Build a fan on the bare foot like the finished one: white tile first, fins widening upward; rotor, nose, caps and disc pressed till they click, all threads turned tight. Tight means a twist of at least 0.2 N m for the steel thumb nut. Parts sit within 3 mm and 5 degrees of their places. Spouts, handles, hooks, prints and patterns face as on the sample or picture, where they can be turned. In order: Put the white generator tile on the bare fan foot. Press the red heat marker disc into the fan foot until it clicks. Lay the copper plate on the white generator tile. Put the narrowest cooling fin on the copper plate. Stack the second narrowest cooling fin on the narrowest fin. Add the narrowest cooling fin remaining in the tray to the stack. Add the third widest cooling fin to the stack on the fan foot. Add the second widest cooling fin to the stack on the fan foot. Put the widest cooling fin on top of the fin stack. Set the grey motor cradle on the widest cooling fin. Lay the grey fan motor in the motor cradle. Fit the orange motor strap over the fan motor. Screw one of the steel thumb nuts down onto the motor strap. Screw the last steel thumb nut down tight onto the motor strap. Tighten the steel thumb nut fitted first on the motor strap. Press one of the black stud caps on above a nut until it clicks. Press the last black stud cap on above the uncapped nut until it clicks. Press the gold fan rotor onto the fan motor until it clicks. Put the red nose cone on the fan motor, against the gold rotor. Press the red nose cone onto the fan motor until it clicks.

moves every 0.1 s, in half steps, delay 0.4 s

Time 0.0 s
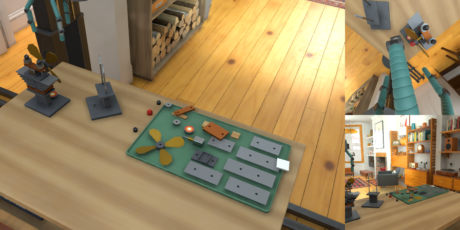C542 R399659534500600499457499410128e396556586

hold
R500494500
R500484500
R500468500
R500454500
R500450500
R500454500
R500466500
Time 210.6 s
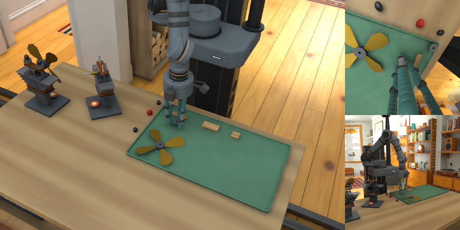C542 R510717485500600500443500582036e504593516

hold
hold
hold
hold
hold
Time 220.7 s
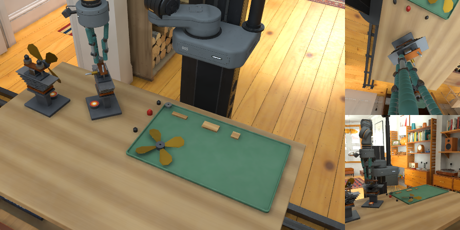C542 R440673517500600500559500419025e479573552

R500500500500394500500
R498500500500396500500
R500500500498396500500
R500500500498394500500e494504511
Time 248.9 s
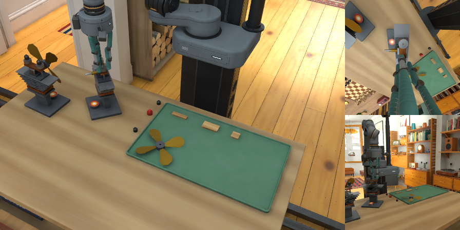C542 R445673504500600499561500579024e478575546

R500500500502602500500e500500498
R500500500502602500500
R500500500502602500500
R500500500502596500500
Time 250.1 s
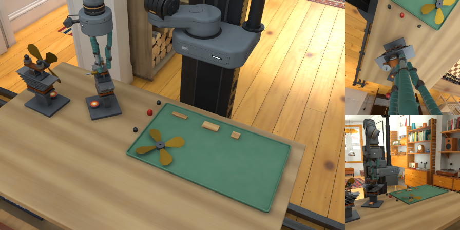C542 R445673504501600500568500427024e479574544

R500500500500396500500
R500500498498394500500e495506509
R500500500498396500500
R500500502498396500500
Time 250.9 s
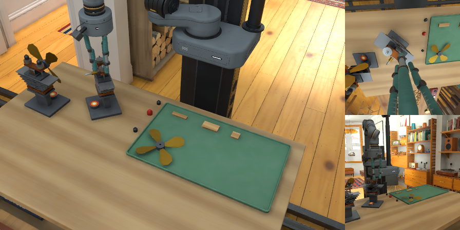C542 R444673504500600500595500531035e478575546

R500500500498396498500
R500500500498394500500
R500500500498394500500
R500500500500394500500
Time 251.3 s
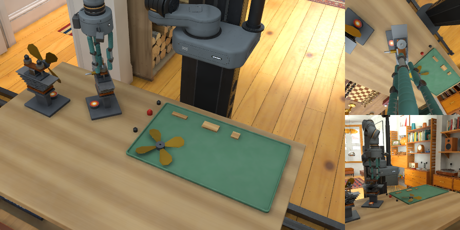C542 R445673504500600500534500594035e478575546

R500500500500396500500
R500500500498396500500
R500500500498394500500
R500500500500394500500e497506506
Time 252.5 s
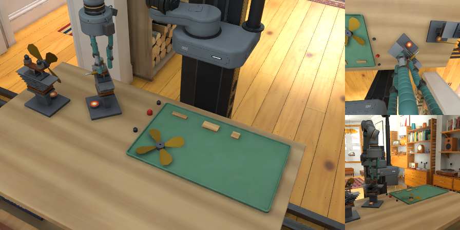C542 R444673504500600499408500462035e477576548

R500500498498394500500
R500500500498402500500
R500500500500440500500
R500500500500480500500
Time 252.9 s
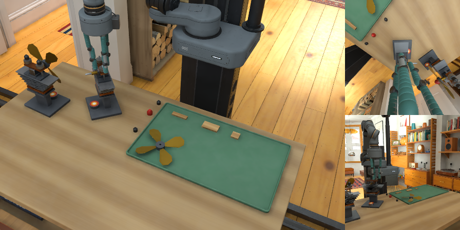C542 R444673504500600500464500407035e477577548

hold
hold
R500500502500524500484
R500500500502548500500
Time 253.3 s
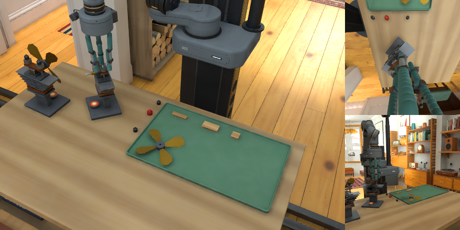C542 R445673504500600500530500405035e477577548

R500500500502574500500e498506502
R500500500500596500500
R498500500500604500500
R498500500502606500500
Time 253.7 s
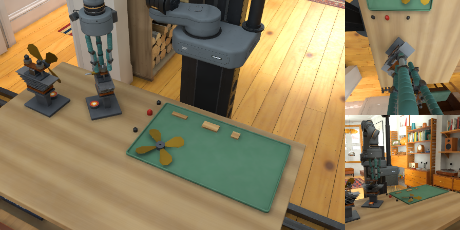C542 R444673504500600500523500403033e477576548

R498500500502606500500
R498500500500604500500
R498500500500606500500
R498500500502606500500
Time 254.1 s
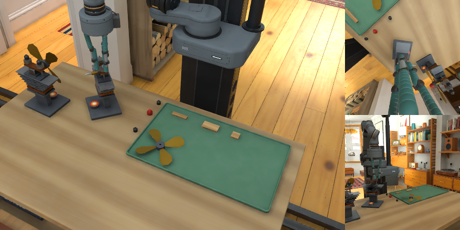C542 R445673504500600500449500414024e477577548

R498500502502606500500
R498500502502606500500
R498500502502606500500
R498500502502604500500e498502502
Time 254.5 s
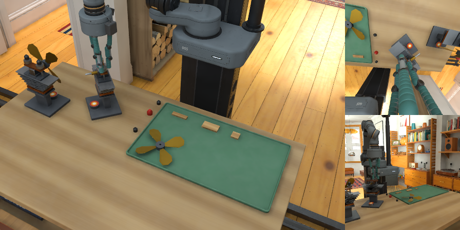C542 R445673504500600500405500467024e477576547

R498500502502606500500
R498500502502606500500
R498500502502606500500
R498500502502606500500
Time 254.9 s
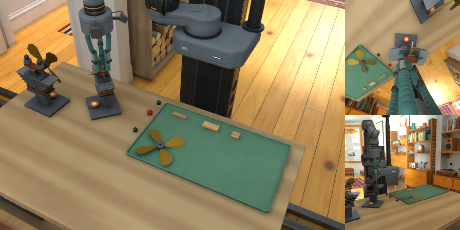C542 R445673504501600500416501555024e477576547

R500500502502606500500
R500500502502606500500
R500500502502606500500
R500500502504604501500
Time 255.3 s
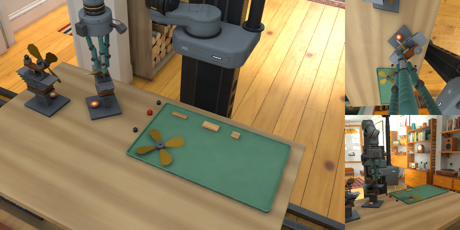C542 R445673504501600500472501596024e477576547

R500500502504606501500e498504498
R500500502502606500500
R500500502500606500500
R500500500502606500500
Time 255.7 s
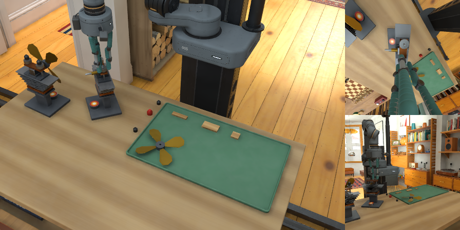C542 R445673504500600499550501587024e478575546

R500500500502606500500
R500500500502606500500
R500500500502604500500
R500500500502598500500
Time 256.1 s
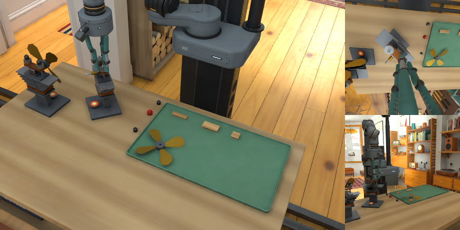C542 R445673504500600500597500524024e478575546

R498500500502560500500
R498500500500520500500
R498500500500504500500
hold
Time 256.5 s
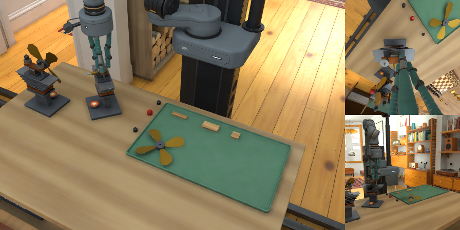C542 R445673504500600500585500447024e479574545

hold
R498500500500476500510
R498500500500450500500
R498500500500424500500
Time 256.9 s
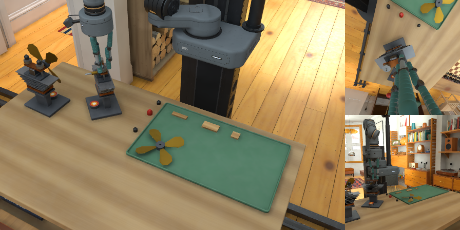C542 R445673504500600500567500426024e479574544

R502500500498404500500
R502500500498396500500e495506509
R500500500498394500500
R500500500498394500500
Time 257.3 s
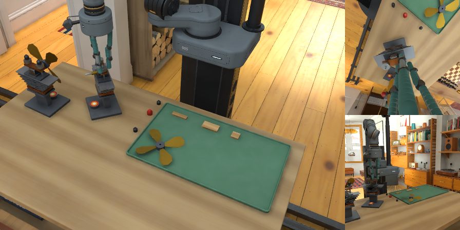C542 R444673504500600500584500445035e479574544

R500500498500396500500
R500500500500394500500
R500500500498394498500
R500500502498394498500
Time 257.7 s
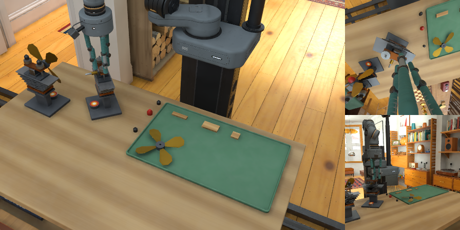C542 R444673504500600500599500511034e478575546

R500500500498394500500
R500500498500396500500
R500500500500394500500
R500500500498394500500
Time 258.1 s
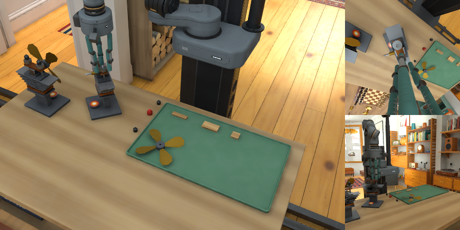C542 R444673504500600500561500579034e478575546

R500500500498396500500
R500500500498396500500
R500500500500394500500
R500500500500394500500e495506505
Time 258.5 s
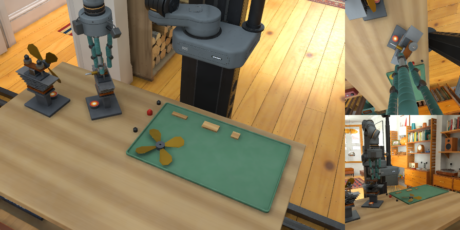C542 R445673504500600500484500599034e477576546

R500500500500394500500
R500500502498394500500
R500500500498394498500
R500500498500394498500
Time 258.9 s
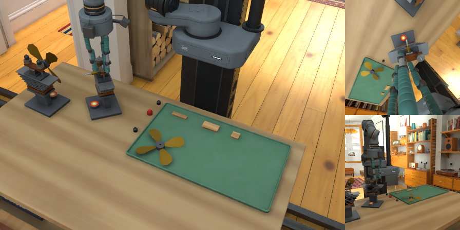C542 R444673504500600500418500557034e477576547

R500500500500394500500
R500500500498396500500
R500500500498394500500
R500500500500394500500
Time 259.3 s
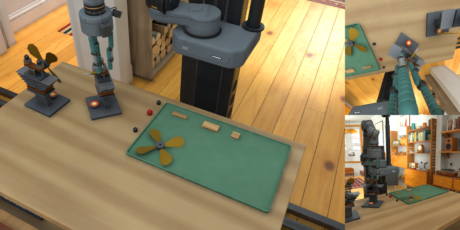C542 R444673504501600500405501470034e477577547

R500500500500396500500
R500500500498394500500
R500500502498402500500
R500500502500440500500
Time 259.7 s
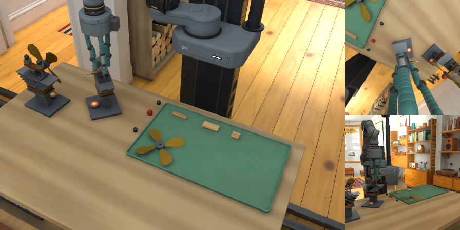C542 R444673504500600500447500415034e477577547

R500500500500478500500
hold
hold
R500500500500524500484e499506504
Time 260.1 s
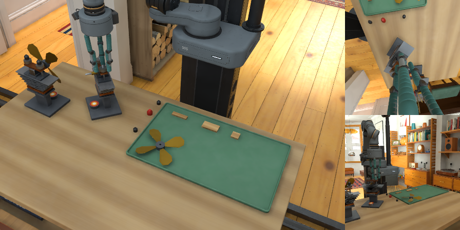C542 R444673504500600500527500404034e477577547

R500500500500550500500
R500500500502576500500
R500500500502594500500
R498500500502604500500
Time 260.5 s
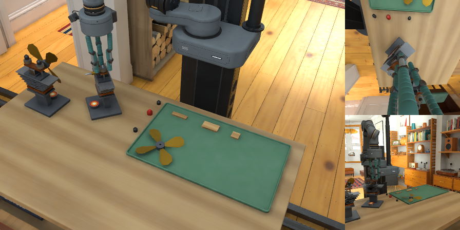C542 R444673504500600500532500405034e477577548

R498500500500606500500
R498500500500606502500
R498500500502606500500
R498500500502606500500
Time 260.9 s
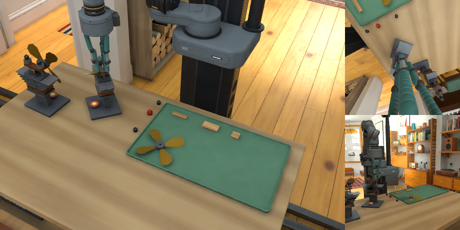C542 R445673504501600500469500405025e477577547

R498500500502606500500e498502502
R498500500502606500500
R498500502502606500500
R498500502502606500500
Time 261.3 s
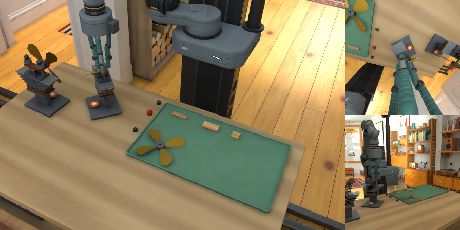C542 R445673504501600500410500457024e477576547

R498500502502606500500
R498500502502606500500
R498500502502606500500
R498500502502606500500
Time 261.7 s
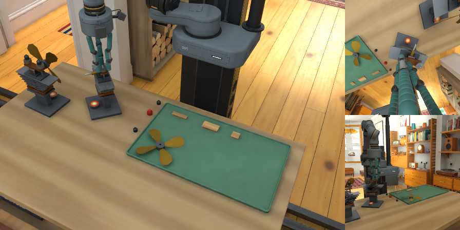C542 R445673504501600500407501536024e477576547

R498500502502608500500
R498500502502608500500e500502500
R498500502504606501500
R500500502502604500500
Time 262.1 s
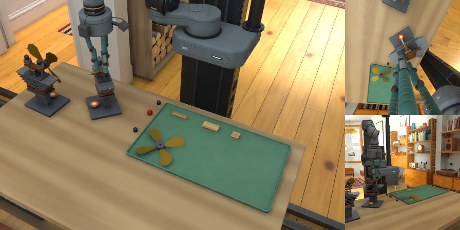C542 R445673504501600500452501588024e477576547

R500500502502606500500
R500500502502606500500
R500500502502606500500
R500500502504606501500e498502498
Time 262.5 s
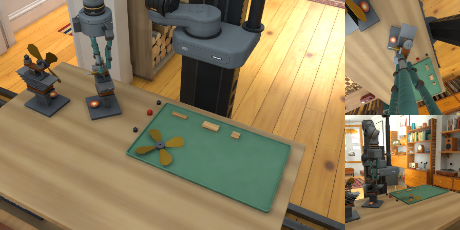C542 R445673504501600500531500595024e477576546

R500500502504606501500
R500500502502606500500
R500500500502608500500
R500500500502606500500
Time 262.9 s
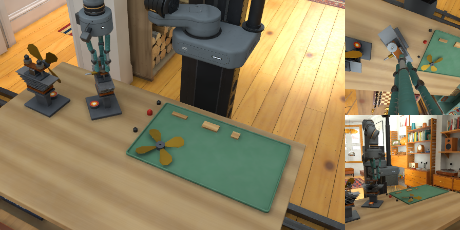C542 R444673504500600499590500543024e478575546

R500500500502598500500
R500500500502562500500
hold
hold
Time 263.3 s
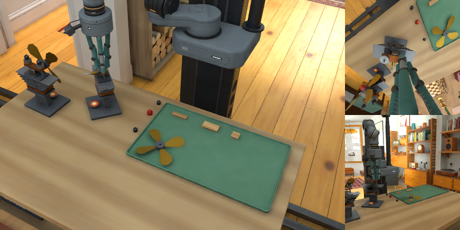C542 R445673504500600500590500455024e478574545

R500500500500500500500
hold
R500500500500496500510
R500500500500478500500
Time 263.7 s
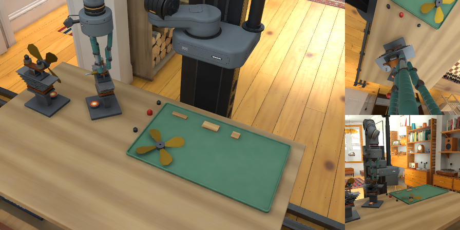C542 R445673504500600500567500426024e479574545

R500500500500454500500
R500500500500426500500
R500500500498404500500
R500500500498396500500
R500500500498396500500
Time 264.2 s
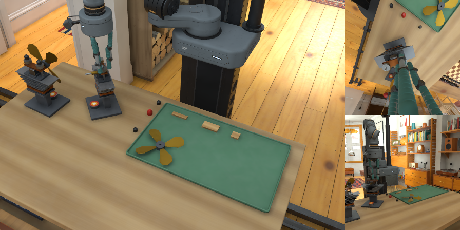C542 R445673504500600500575500434032e479574545

R500500500500394500500e493506505
R500500500500394500500
R500500500498394498500
R500500500498394498500
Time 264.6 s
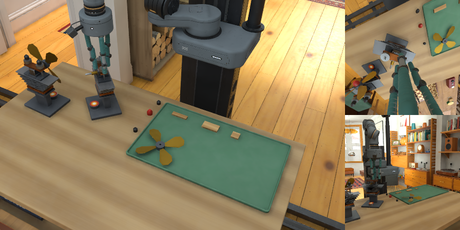C542 R445673504500600500600500500035e478574545

R500500500498394500500
R500500500498396500500
R500500500500396500500
R500500500500394500500
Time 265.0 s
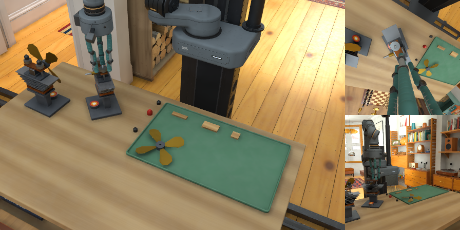C542 R445673504501600500561500579035e477575546

R500500500498394500500
R500500500498394500500
R500500500498394500500
R500500500500394500500
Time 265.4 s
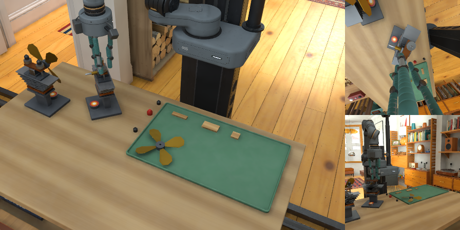C542 R445673504500600500495500600035e477576546

R500500500500394500500e495508503
R500500500500396498500
R500500502498394500500
R498500500498394500500
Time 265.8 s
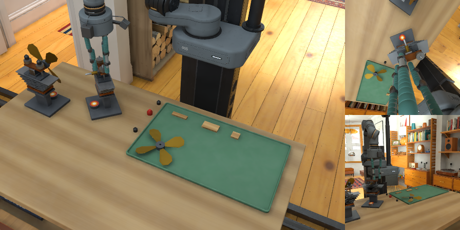C542 R444673504500600500418500557035e477576547

R500500498500394500500
R500500498500394500500
R500500500498394500500
R500500500498396500500
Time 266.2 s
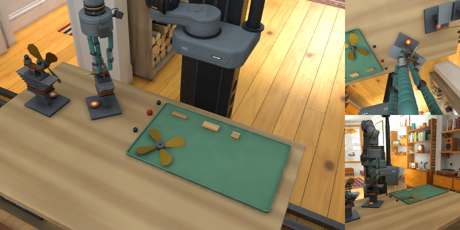C542 R444673504500600500402500480035e477577548

R500500500500394500500
R500500500500394500500
R500500500500394500500
R500500502498402500500
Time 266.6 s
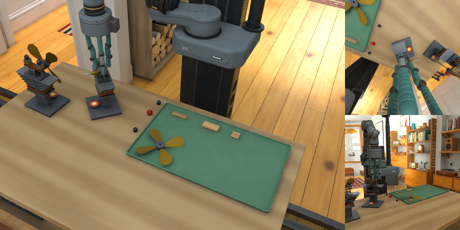C542 R444673504500600500438500421035e477577548

R500500500500440500500
R500500500500480500500
hold
R500500500500500500500
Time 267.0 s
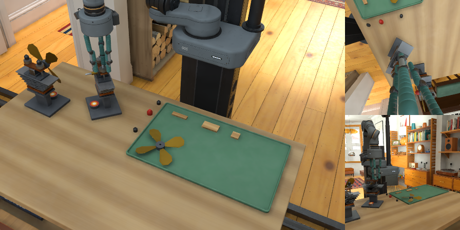C542 R444673504500600500522500402035e477577548

hold
R500500500500504500484
R500500500500522500500
R500500500500546500500
R500500500500574500500e497504504
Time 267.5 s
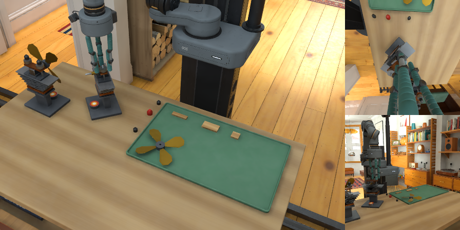C542 R444673504500600500531500405035e477577547

R500500502502596500500
R500500502502604500500
R500500500502606500500
R500500500502606500500
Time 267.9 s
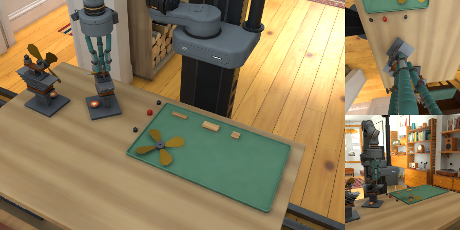C542 R445673504500600500514500401025e477577547

R500500500500606500500
R500500500500606500500
R500500500502604500500
R500500500502606500500
